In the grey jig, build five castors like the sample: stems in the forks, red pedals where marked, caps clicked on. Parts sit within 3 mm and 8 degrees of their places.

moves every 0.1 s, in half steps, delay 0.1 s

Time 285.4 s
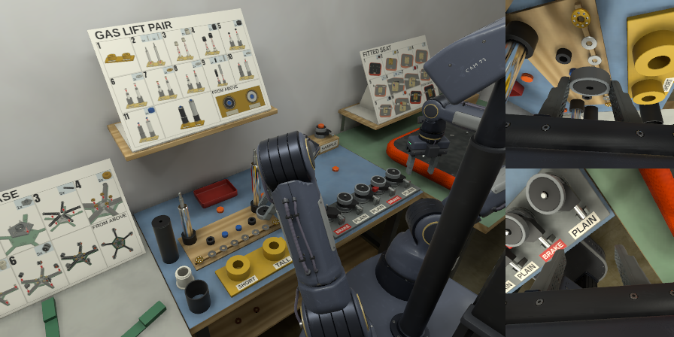C534 R635659475500600500600500500061e678597410 L509663436450585487526500403049e518578378

L609494527499494504500
L608496528498494503500
L608496528499494504500
L603500528499494504500
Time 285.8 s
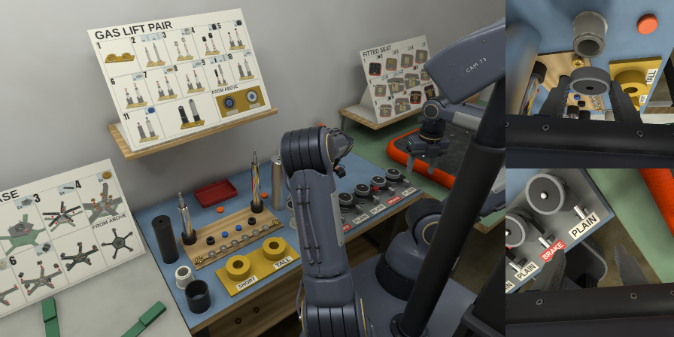C534 R635659475500600500600500500061e678597410 L532662442448583483530500405049e531582390

L599504527499494504500
L579506520498496503500
L552506513499498502500
L528502505500498500500
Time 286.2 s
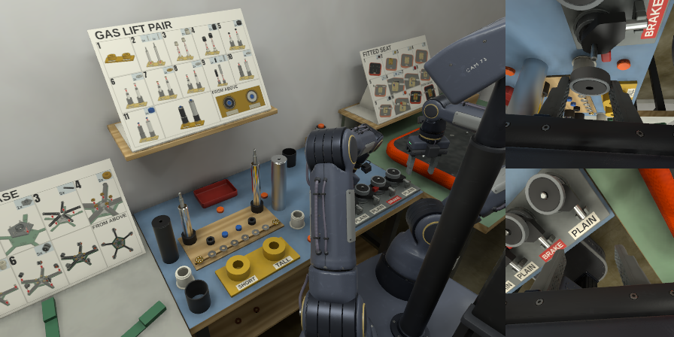C534 R635659475500600500600500500061e678597410 L551663447445581480533500406049e543588398

L507500500
hold
hold
hold
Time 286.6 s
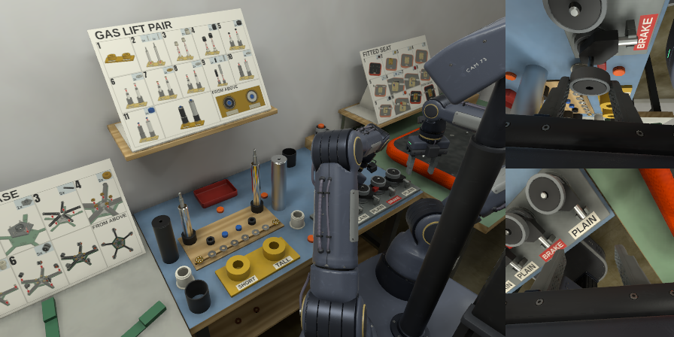C534 R635659475500600500600500500061e678597410 L553663448446582480534500406049e544589398

hold
L498504499
L498510499
L498514499
L500514497
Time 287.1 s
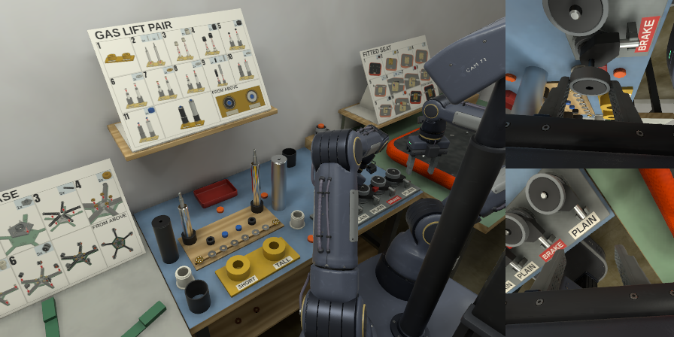C534 R635659475500600500600500500061e678597410 L553665448446582480534500406049e544589399

L500512497
L498512499
hold
hold
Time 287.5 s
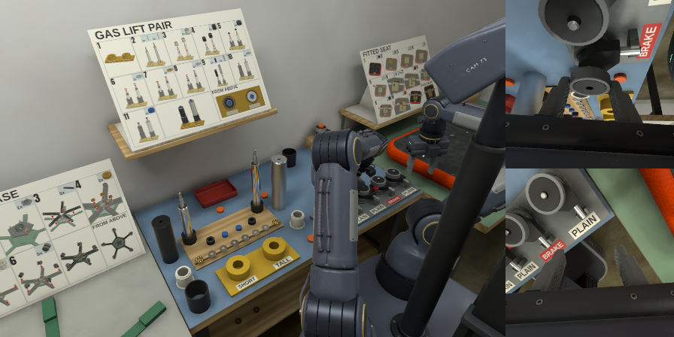C534 R635659475500600500600500500061e678597410 L553668448446581480534500406049e544590400

L500498497
hold
L500500497
L500510497
L500518497
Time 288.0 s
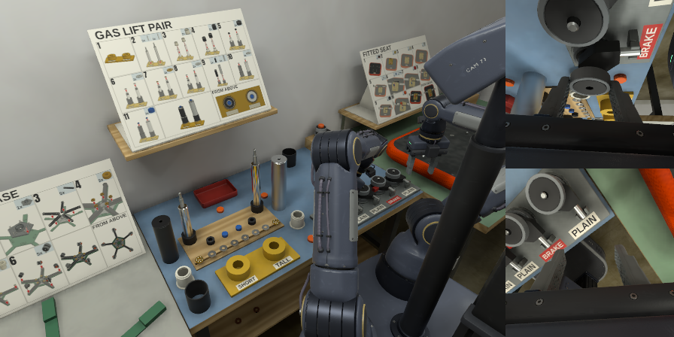C534 R635659475500600500600500500061e678597410 L553669448446582480534500406049e544590400

L498518499
L498512499500500500512
hold
hold
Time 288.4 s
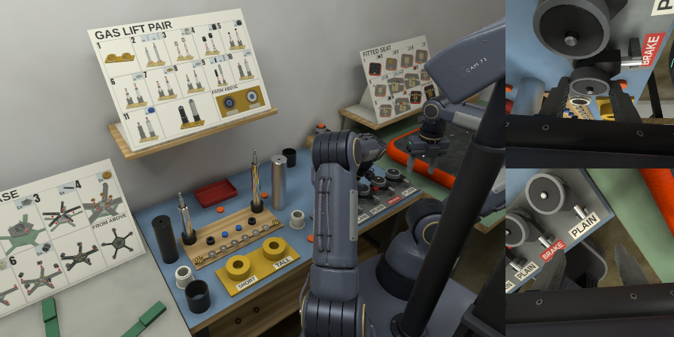C534 R635659475500600500600500500061e678597410 L553671448446581480534500406049e544591401

hold
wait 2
L501496498
L501480498
L498462496
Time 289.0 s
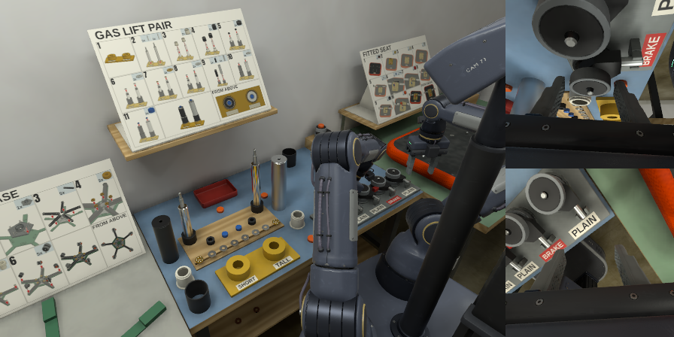C534 R635659475500600500600500500061e678597410 L553671448446581480534500406061e544591401

L487460493501500498500
L469468488
L439482478502498497500
L412492471503498492500
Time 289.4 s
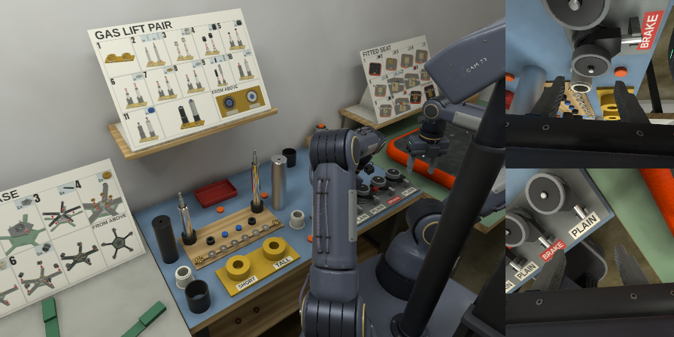C534 R635659475500600500600500500061e678597410 L549664446446582480534500406061e539586396

L397500465504498491500
L394504466503500492490
L395504468503500492500
L395502468503498492481
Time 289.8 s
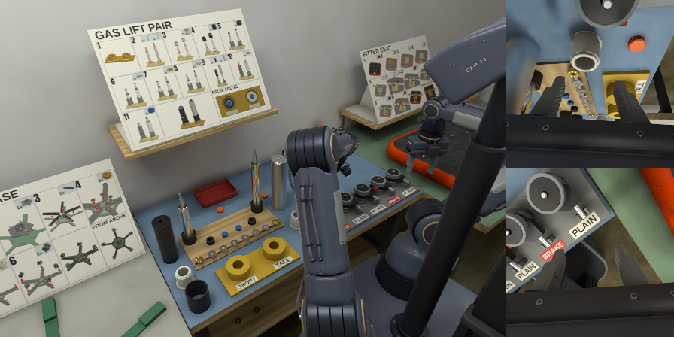C534 R635659475500600500600500500061e678597410 L527664440451586482535500406059e524580385

L393502470502498494500
L391504473504498495500
L390506478504498495500
L389508479504498495500
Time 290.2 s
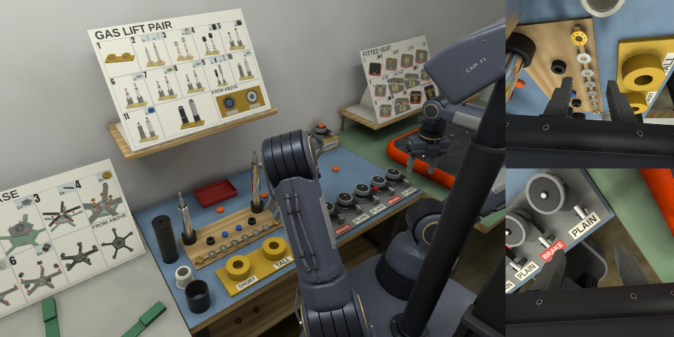C534 R635659475500600500600500500061e678597410 L504665435456588483536500407042e513578375

L392510486501496496500
L388510491501494498500
L390512499500494500500
L388512508500492503500
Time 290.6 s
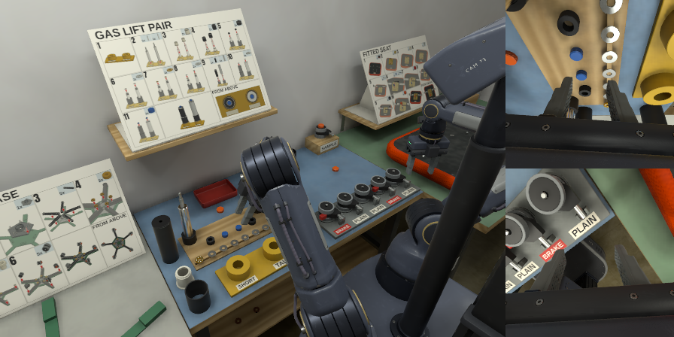C534 R635659475500600500600500500061e678597410 L480667433459590482539500408042e505581373

L390514519499490504500
L396514528497486508500
L392516533496482509500
L393516532495480511500
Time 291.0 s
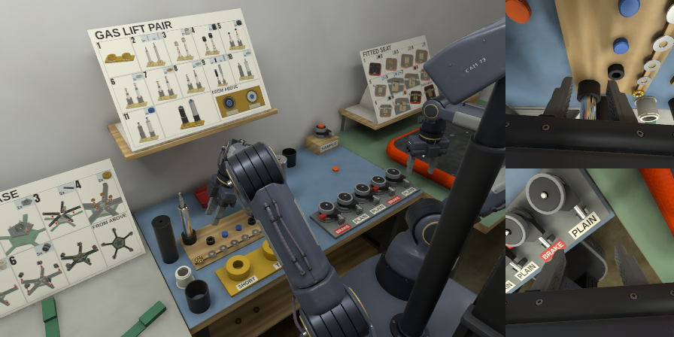C534 R635659475500600500600500500061e678597410 L457671438458588477548499412042e498590383

L394516517495478511500
L393516502493478513500
L399514476496478509500
L409514459497480508500
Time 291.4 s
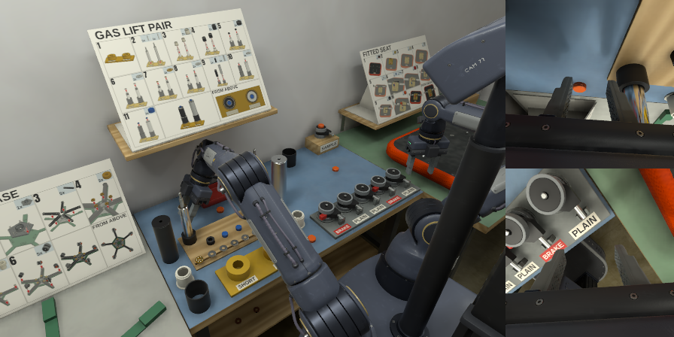C534 R635659475500600500600500500061e679598410 L435674441456583466561499421042e491603394

L431510455498486506500
L457506464498492503500
L481502479
L494500491
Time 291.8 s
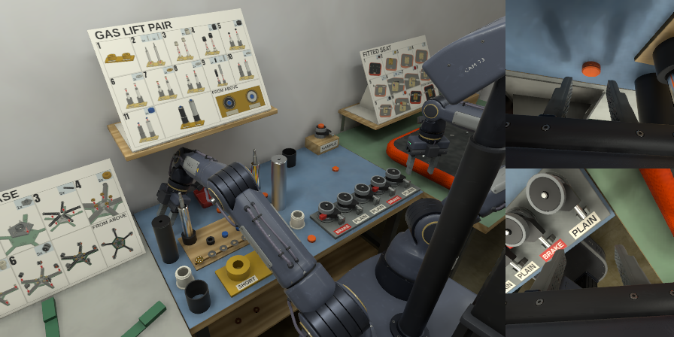C534 R635659475500600500600500500061e679598410 L421676433458581460568500427042e487607393

hold
hold
L501510498
L503520500
